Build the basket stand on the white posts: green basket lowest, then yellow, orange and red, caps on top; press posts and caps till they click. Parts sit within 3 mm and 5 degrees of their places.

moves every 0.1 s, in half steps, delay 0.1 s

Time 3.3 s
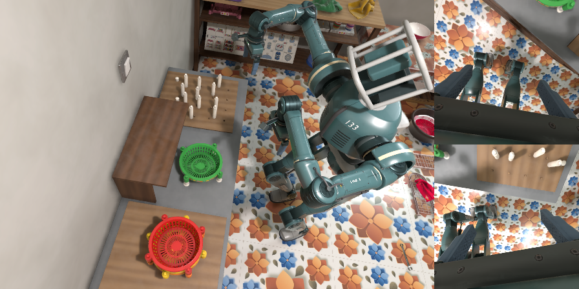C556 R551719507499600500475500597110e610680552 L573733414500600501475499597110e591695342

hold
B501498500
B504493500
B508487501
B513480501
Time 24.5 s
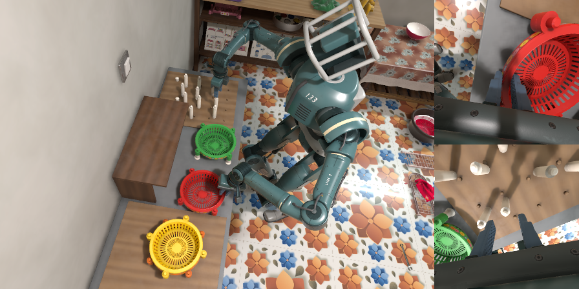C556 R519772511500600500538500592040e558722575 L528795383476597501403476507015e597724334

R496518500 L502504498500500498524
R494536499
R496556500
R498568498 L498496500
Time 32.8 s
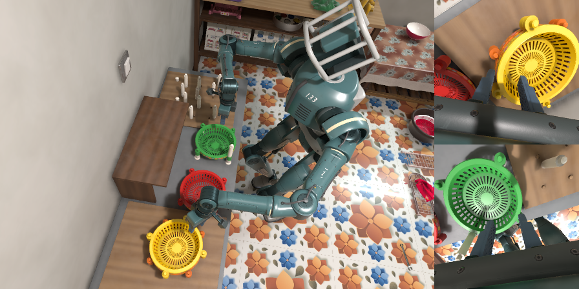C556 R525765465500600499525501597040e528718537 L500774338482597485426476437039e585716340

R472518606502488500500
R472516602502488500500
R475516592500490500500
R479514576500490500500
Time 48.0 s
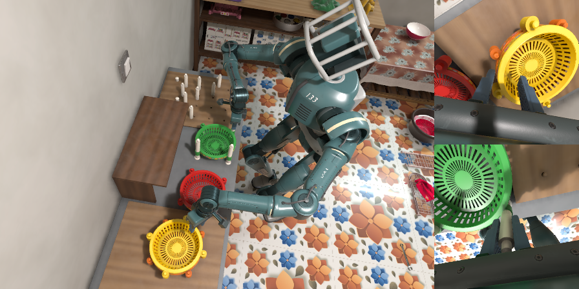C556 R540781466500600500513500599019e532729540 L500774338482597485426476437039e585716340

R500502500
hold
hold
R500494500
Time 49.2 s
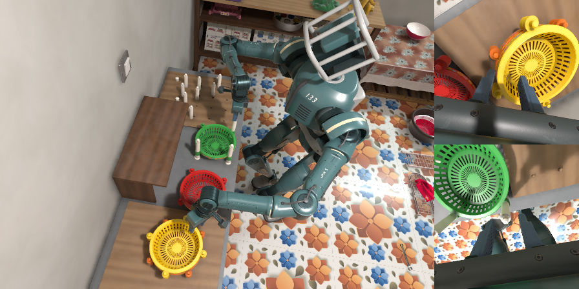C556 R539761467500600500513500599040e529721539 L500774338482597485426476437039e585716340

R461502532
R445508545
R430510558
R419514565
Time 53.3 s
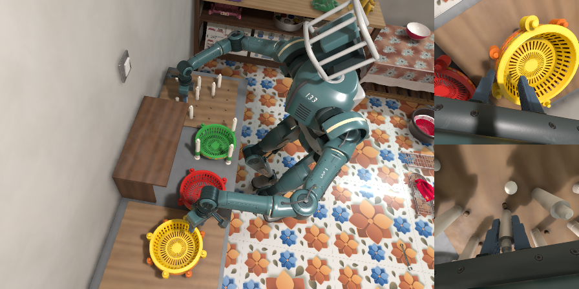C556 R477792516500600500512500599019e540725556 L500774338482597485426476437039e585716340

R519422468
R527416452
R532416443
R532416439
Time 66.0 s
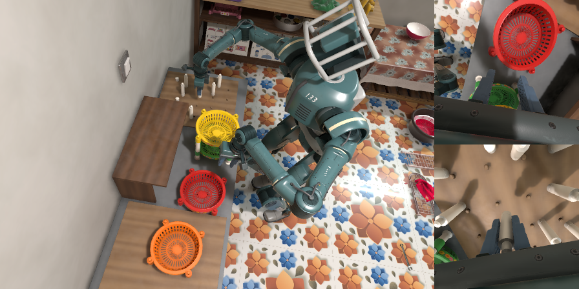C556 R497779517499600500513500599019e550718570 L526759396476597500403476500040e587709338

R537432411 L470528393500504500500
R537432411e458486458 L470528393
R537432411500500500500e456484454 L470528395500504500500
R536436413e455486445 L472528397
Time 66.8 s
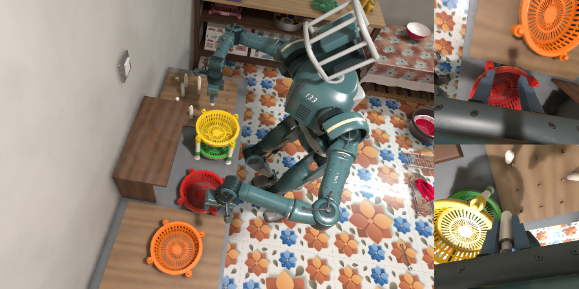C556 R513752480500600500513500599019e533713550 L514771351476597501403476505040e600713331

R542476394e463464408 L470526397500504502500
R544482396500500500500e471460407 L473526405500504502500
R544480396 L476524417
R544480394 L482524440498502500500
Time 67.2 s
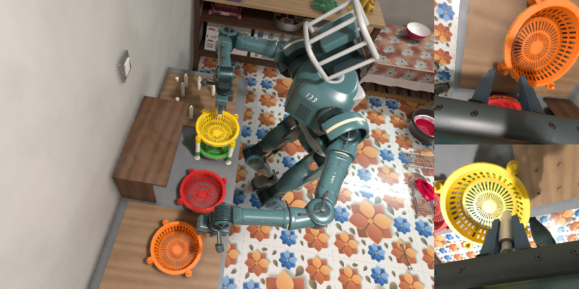C556 R522746458500600501513499599019e525705531 L508776330476597502403476507040e596715333

R542482396 L489524467
R539484403 L495516487
R534488419
R523500444
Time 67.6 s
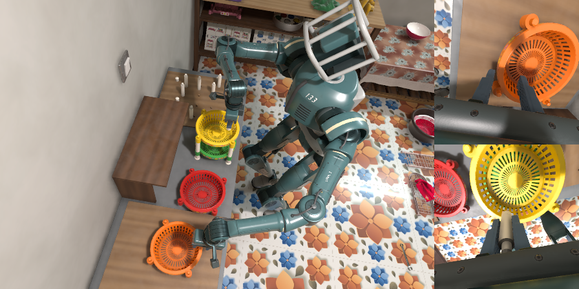C556 R531742436500600501513499599019e523701509 L505781321476597502403476508040e591717336

R513510469
R505512486 L500500500
hold
hold
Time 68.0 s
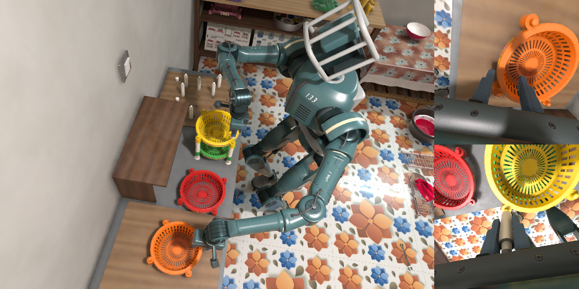C556 R535743428500600500513500599019e524701501 L505781321476597501403476508040e591717336

hold
R502516502498500500500
R506530501
R506534501498500500500
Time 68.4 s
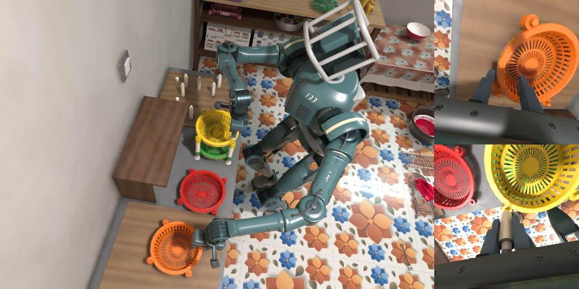C556 R535745428500600500513500599019e524702501 L505781321476597501403476508040e591717336

R504528498
R502526500e500506502
R500526500
R500526500
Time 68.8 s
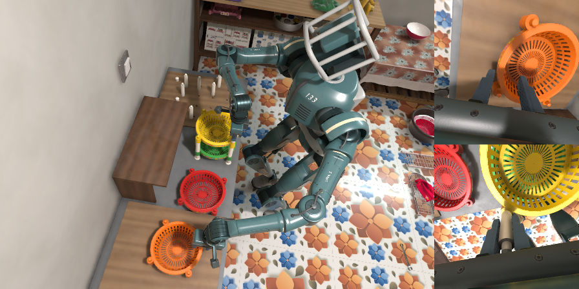C556 R536752428500600499513501599019e523705502 L505781321476597501403476508040e591717336

R500528500
R500526500
R500534502
R500536502
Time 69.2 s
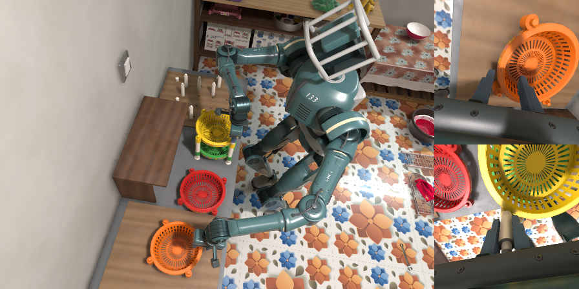C556 R536754428500600499513501599019e523707502 L505780321476597501403476508040e591717336

hold
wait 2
R500518502
R500504502500500500521
R500500502
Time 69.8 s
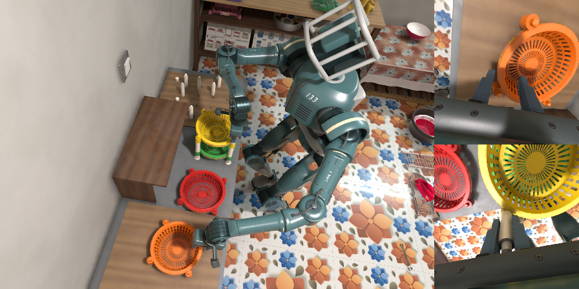C556 R536754428500600499513501599019e523707502 L505781321476597501403476508040e591717336

hold
hold
hold
hold
R500496500
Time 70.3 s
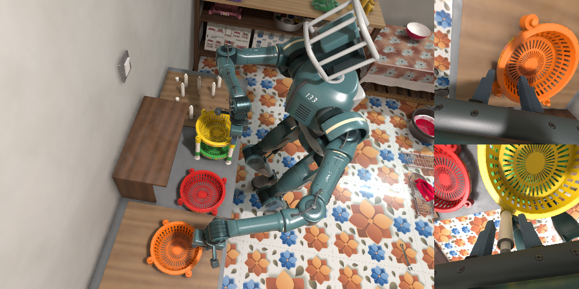C556 R536754428500600499513501599040e523707502 L505781321476597501403476508040e591717336

R500478500
R498456498
R498428498
R498414502e502452498
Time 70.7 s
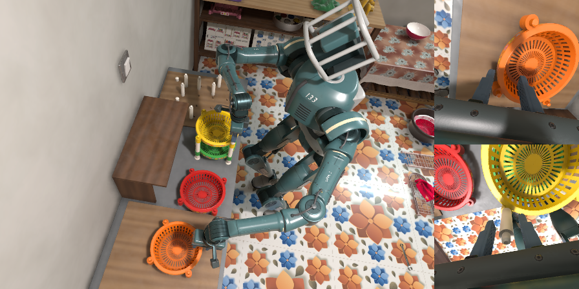C556 R535748428500600499513501599040e523705502 L505781321476597501403476508040e591717336

R493424513e503444510
R488448523e504446524
R481474532e501470532
R478492536e498492538
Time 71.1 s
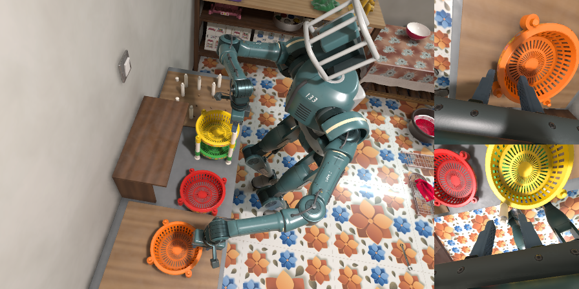C556 R534734431500600499513501599040e524694504 L505781321476597501403476508040e591717336

R469510553e497508554
R457520570
R448528585
R447534593
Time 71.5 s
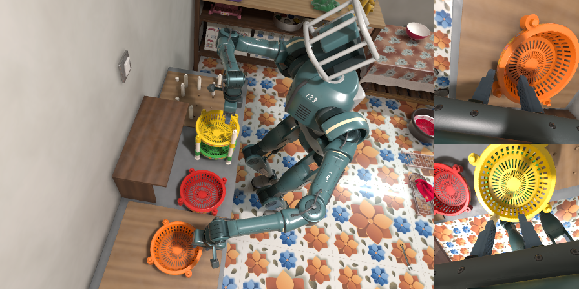C556 R526736443500600498513502599040e524695515 L505781321476597501403476508040e591717336

R445538595502500498500
R443538595
R443536595
R442536597
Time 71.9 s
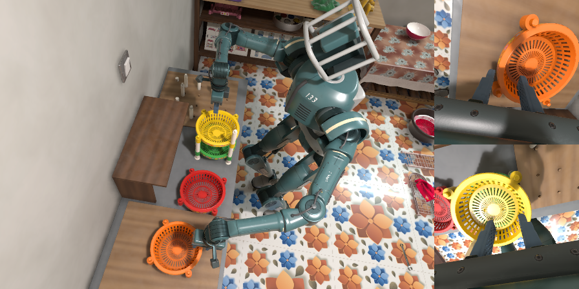C556 R514744463501600499513501599040e526701534 L505781321476597501403476508040e591717336

R445536595e531514573
R445538595e534512568
R443536595e532512559
R443536595e531516549
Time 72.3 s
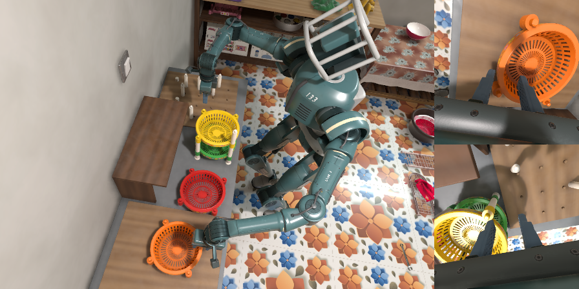C556 R503751483500600499513501599040e532704550 L505781321476597501403476508040e591717336

R443534593e530508545
R445536593
R445536593
R442536597
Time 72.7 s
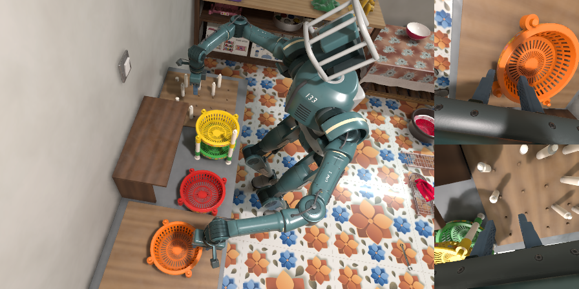C556 R491759503500600499513501599040e539707559 L505781321476597501403476508040e591718336

R440536597
R443536593
R445534589
R454530578
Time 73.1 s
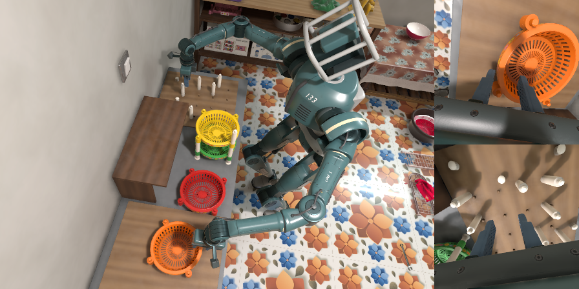C556 R479766523500600499513501599040e542710563 L505781321476597501403476508040e591718336

R467530555502498502500
R481530530
R491518511
hold
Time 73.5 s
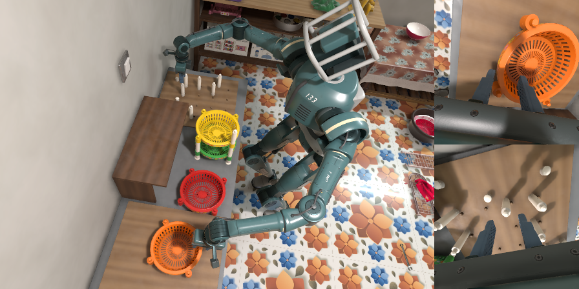C556 R473772533500600500512500599040e542712563 L505781321476597501403476508040e591718336

R500500500
hold
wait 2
R500516498
R500536498
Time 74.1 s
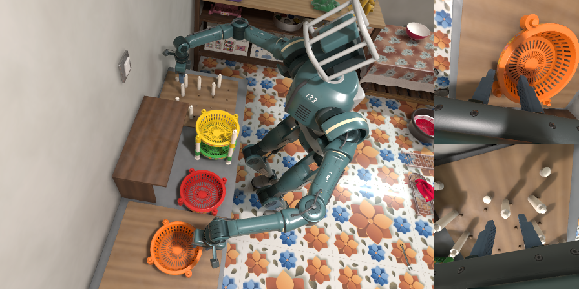C556 R472773533499600500512500599040e541712563 L505781321476597501403476508040e591718336

R500558498500500498500
R500568498
R500570498
R500564498
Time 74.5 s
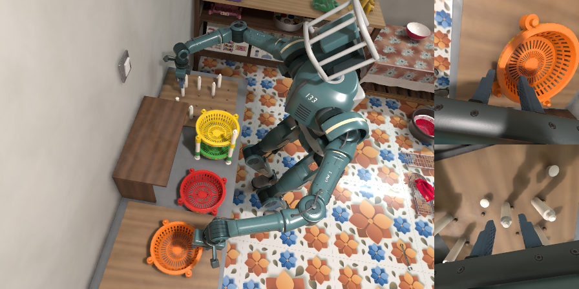C556 R472783533500600500512500599040e541716561 L505781321476597501403476508040e591718336

R500550498
R502536500
R500518500
hold
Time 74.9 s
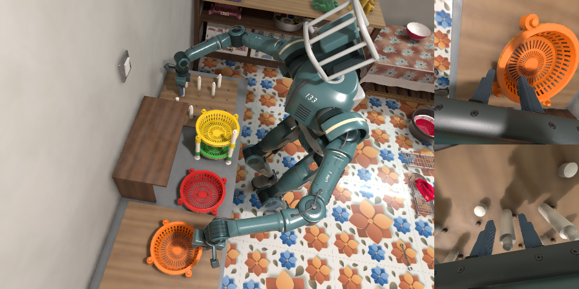C556 R473794533500600500512500599040e540721559 L505781321476597501403476508040e591718336

hold
R500500500500500500460
hold
R500500500
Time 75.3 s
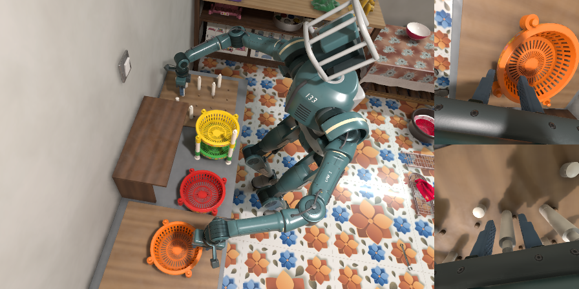C556 R473795533500600500512500599037e540721559 L505781321476597501403476508040e591718336

hold
hold
hold
R500496500
R500478496
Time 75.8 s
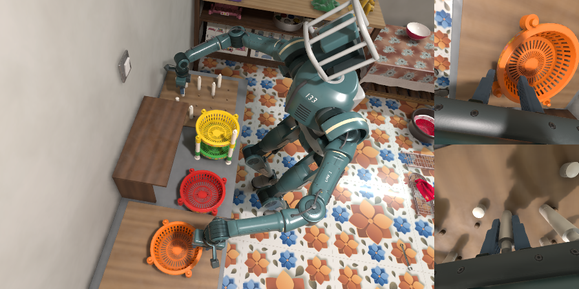C556 R473795533500600500512500599019e540721559 L505781321476597501403476508040e591718336

R503456490
R507434471e499472506
R513422449e496468502
R519416429e490468495
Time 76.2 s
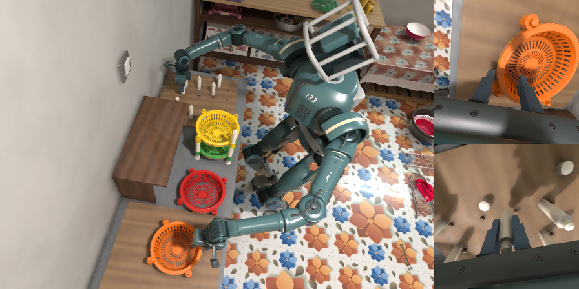C556 R473787530500600500512500599019e540718560 L505781321476597501403476508040e591717336

R522418420e487474489
R522422418e482478480
R520420416e478476474
R520422418e477474470
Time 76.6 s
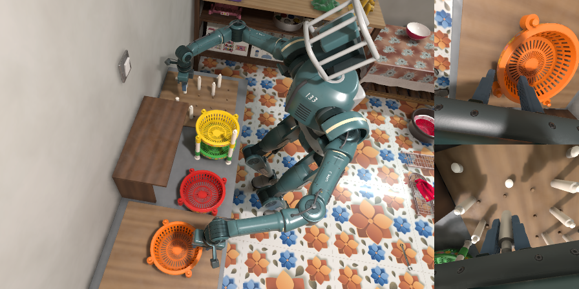C556 R477770514500600500512500599019e538712558 L505781321476597501403476508040e591717336

R520420418e473470463
R522420416
R522424416
R523434410
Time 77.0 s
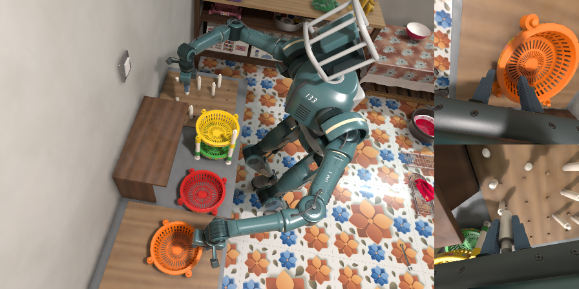C556 R482753497500600500512500599019e533706551 L505781321476597501403476508040e591718336

R524448402
R526468394
R527486388e473486421
R529494388e479488422
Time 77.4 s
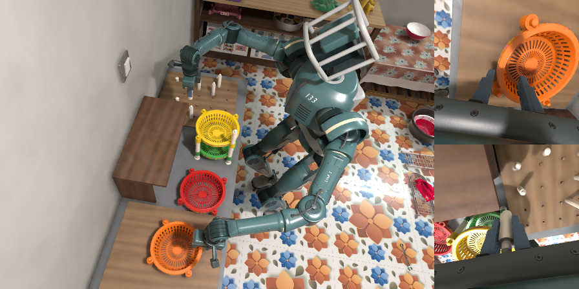C556 R487742476501600500512500599019e527702538 L505781321476597501403476508040e591718336

R529498388500502502500e482488414
R529500386
R527498388
R526498396
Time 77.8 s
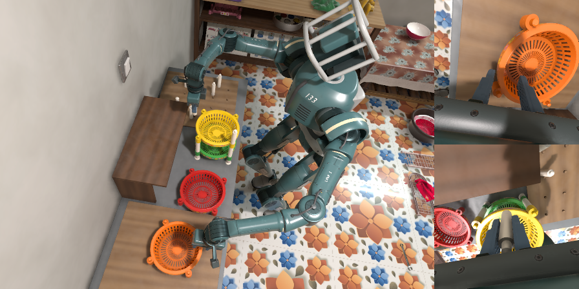C556 R493741453501600501513499599019e523700520 L505781321476597501403476508040e591718336

R523502410
R516510437
R509516465
R503514486
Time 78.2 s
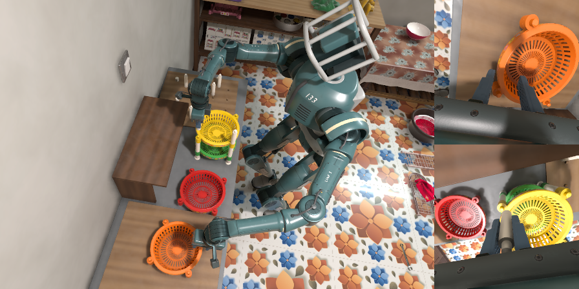C556 R498741434501600500513499599019e524700503 L505781321476597501403476508040e591718336

hold
hold
hold
R498516502498498500500
R498532502
